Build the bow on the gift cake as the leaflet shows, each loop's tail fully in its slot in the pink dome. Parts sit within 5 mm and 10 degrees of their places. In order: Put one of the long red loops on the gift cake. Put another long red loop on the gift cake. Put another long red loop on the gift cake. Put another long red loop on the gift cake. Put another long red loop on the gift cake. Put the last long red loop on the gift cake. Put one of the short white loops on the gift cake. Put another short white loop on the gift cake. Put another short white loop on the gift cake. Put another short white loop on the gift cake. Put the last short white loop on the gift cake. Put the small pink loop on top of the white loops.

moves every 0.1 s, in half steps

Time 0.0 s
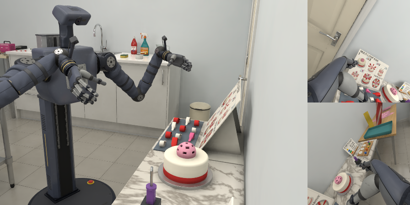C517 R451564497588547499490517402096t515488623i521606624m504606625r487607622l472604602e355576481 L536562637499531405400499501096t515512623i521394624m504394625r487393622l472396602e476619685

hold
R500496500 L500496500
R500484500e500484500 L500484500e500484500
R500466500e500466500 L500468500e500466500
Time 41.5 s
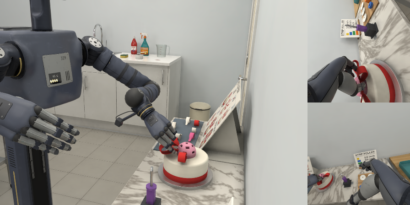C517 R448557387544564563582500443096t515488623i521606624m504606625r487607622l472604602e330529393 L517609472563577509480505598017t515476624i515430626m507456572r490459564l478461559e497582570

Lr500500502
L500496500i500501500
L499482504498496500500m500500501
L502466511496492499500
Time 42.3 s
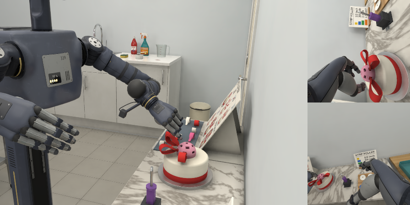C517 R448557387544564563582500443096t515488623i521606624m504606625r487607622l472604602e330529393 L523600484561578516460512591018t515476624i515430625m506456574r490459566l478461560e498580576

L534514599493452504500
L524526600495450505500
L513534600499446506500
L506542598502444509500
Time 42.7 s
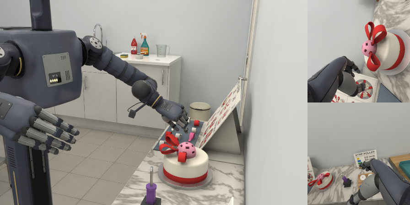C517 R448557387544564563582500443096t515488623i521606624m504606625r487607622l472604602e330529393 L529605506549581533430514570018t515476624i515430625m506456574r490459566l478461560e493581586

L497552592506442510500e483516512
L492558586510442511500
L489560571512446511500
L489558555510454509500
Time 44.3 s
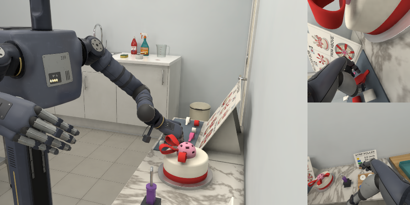C517 R448557387544564563582500443096t515488623i521606624m504606625r487607622l472604602e330529393 L525631530513580559402501521018t515477624i515430625m506456574r490459566l478461560e485591587

hold
hold
hold
Lt500496500i500504500
hold
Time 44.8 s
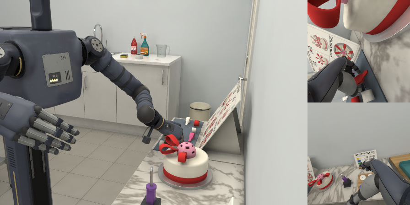C517 R448557387544564563582500443096t515488623i521606624m504606625r487607622l472604602e330529393 L525632530513580559402501521016t515475624i515431625m506456574r490459566l478461560e485591587

Li500504500
Lt500497500i500504500
Lt500497500i500504500
Li500505500
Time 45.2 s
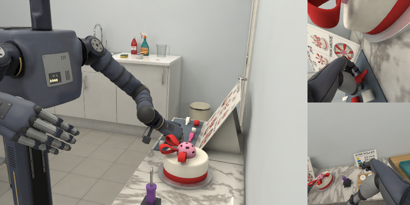C517 R448557387544564563582500443096t515488623i521606624m504606625r487607622l472604602e330529393 L525632530513580559402501521010t515471624i516436625m506456574r490459566l478461560e485591587

Lt500497500i500505500
Lt500501500i500501500
Lt500497500i500504499m500500499r500500499l501500499
Lt500496499i500504498m500500497r500500497l501500497
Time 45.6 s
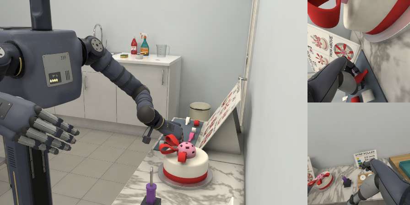C517 R448557387544564563582500443096t515488623i521606624m504606625r487607622l472604602e330529393 L525632530513580559402501521008t515471624i515439625m506456574r490459566l479461559e485591587

L500494500
L500486500m500500497r500500497
L500476500i500503500m500500497r500500497l500499498
L500466500m500500497e514486501
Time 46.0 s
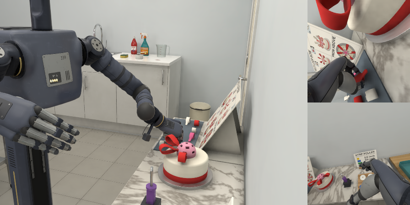C517 R448557387544564563582500443096t515488623i521606624m504606625r487607622l472604602e330529393 L525628530513580559402501521006t515469624i516440625m507456570r490459562l479460556e486591587

L500464500
L502470500
L500482500
L500492500
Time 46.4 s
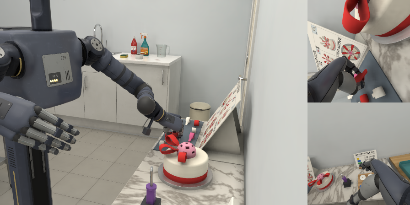C517 R448557387544564563582500443096t515488623i521606624m504606625r487607622l472604602e330529393 L525623530513580559402501521006t515470624i516440625m507456569r490459561l479460555e488588587

hold
hold
L503486495502504500500
L507472489502508500500
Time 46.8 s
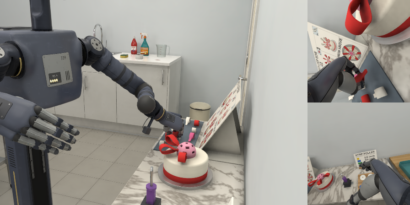C517 R448557387544564563582500443096t515488623i521606624m504606625r487607622l472604602e330529393 L525622529514579559402500522006t515470624i516440625m507456569r490459561l479460555e488588586

L514462475502520499500
L523456462505532497500
L531454446505544497500
L540456434505550497500
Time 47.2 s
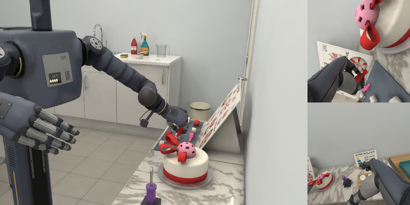C517 R448557387544564563582500443096t515488623i521606624m504606625r487607622l472604602e330529393 L532612519530577556412501547006t515470624i516440625m507456569r490459561l479460555e492584584

L544462426505554495500
L547468423505556495500
L547474421503556495500t500496500i500504499e521472491
L546482420503554495500t500495499m500500499r499499499l500500499e521472491
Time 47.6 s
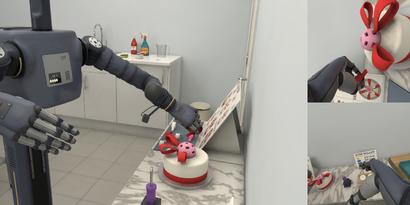C517 R448557387544564563582500443096t515488623i521606624m504606625r487607622l472604602e330529393 L543605502553573542437501578006t515470624i516440625m507456569r490459561l479460555e497578581

L546490420502554492500i501505499
L542498419502554492500t501494499m500500498
L532506427499548494500i501506498r500499499l500500499
L521512437499540496500
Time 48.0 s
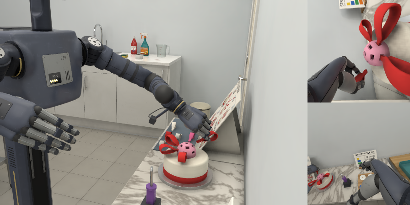C517 R448557387544564563582500443096t515488623i521606624m504606625r487607622l472604602e330529393 L551605485568570522468501595006t515469624i516441625m507456567r490458560l478460554e500575577

L504516456499528496500
L494516472499516498500
L491512488
hold
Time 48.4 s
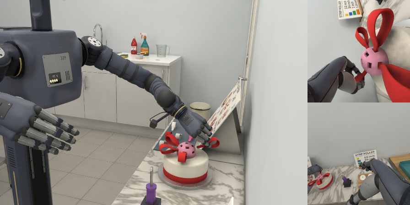C517 R448557387544564563582500443096t515488623i521606624m504606625r487607622l472604602e330529393 L550607480571569514478502598006t516469624i516441625m507456567r490458559l478460554e500575575

hold
hold
L498502501500498498500
L494502501499496494500
L490504498
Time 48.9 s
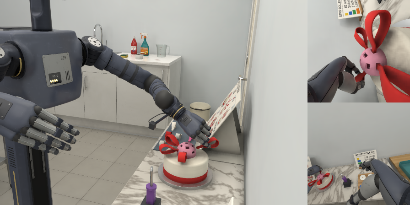C517 R448557387544564563582500443096t515488623i521606624m504606625r487607622l472604602e330529393 L549607480573567515477503597006t516469624i516441625m507456567r490458559l478460554e500576575

L486504497500498498500
L484504496
L484504496
L484504496
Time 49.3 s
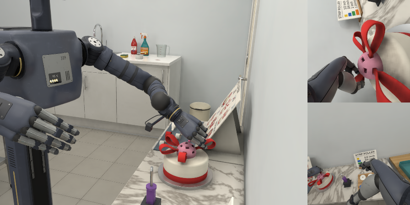C517 R448557387544564563582500443096t515488623i521606624m504606625r487607622l472604602e330529393 L546608479573567516476503597006t516469624i516441625m507456567r490458559l478460554e499578574

L484504496i500504499
hold
hold
Li500504499
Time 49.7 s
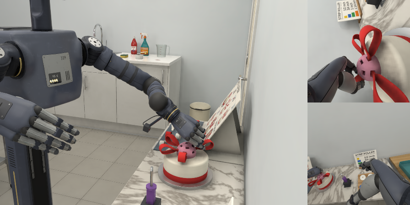C517 R448557387544564563582500443096t515488623i521606624m504606625r487607622l472604602e330529393 L545609479573567516476503597006t515469624i516441625m507456567r490458559l478460554e499579574

hold
Lt500496499i500503499
Lt500499500i500501500
Lt500501500i500499500
Lt500502500i500498500
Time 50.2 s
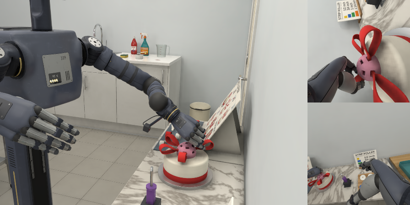C517 R448557387544564563582500443096t515488623i521606624m504606625r487607622l472604602e330529393 L545609479573567516476503597007t515470625i516440626m507456567r490458559l478460554e499579574

Lt500503500i499497500
Lt500504500i499496500
Lt500506500i499492500m500501503r500501503l500500502
Lt500504500m500502504r500502503
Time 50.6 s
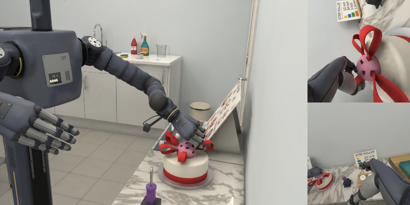C517 R448557387544564563582500443096t515488623i521606624m504606625r487607622l472604602e330529393 L545609479573567516476503597013t515474625i515435625m507456567r490458560l478460554e499578574

Lt500502500i500495500m500501504r500502504
Lm500501503r500501503l500500502
L498498500m500500502
L498486501499502498500m500500502r500500502
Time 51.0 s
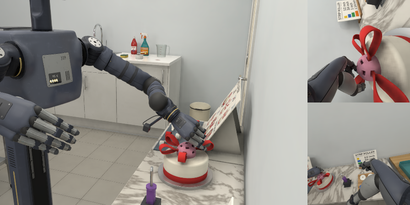C517 R448557387544564563582500443096t515488623i521606624m504606625r487607622l472604602e330529393 L545608478573567516476503597017t515476625i515430626m507458572r490460564l478460557e499579574

L496472507497508493500r500500502l501500502
L507462522495518485500m499499502
L515464541491526475500
L522474565491536467500l500501501
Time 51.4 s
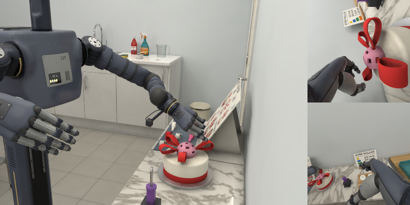C517 R448557387544564563582500443096t515488623i521606624m504606625r487607622l472604602e330529393 L547601484583556501492510599018t515476625i515430626m506457574r490460566l479460559e498575584

L523486584494546464500
L517496594498552465500
L506504596502554467500
L498512594507554471500
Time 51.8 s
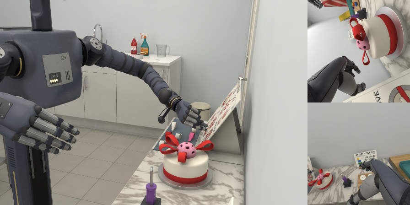C517 R448557387544564563582500443096t515488623i521606624m504606625r487607622l472604602e330529393 L550599502589534468531507595018t515476625i515430626m506457574r490460566l478461559e488566610

L492518595512556474500
L484520593516556477500
L481520590519556482500
L480518586524556485500
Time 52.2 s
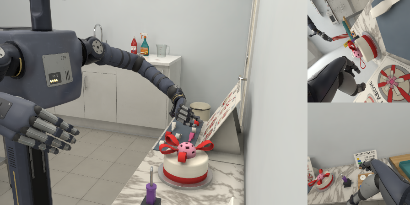C517 R448557387544564563582500443096t515488623i521606624m504606625r487607622l472604602e330529393 L546603520574527438567489574018t515476625i515430626m506457574r490460566l478461559e479559623

L478516583527554490500
L473518580532552495500
L469520577535552500500
L468522573536550504500
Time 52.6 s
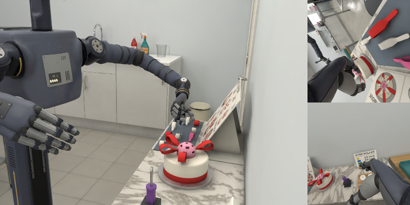C517 R448557387544564563582500443096t515488623i521606624m504606625r487607622l472604602e330529393 L538607537547541422588473538018t515476625i515430626m506457574r490460566l478461559e478551625

L467522568539548509500
L466524564542546514500
L465524560543542518500
L465528553544538523500
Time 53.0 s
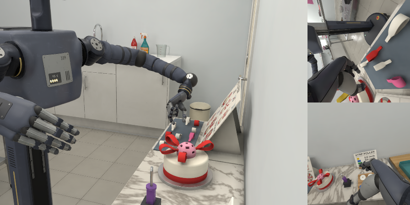C517 R448557387544564563582500443096t515488623i521606624m504606625r487607622l472604602e330529393 L529613551516567428597477500018t515476625i515430626m506457574r490460566l478461559e481552623

L466532549545536525500
L470536538542530524500
L477538527534522522500
L486534515523514516500
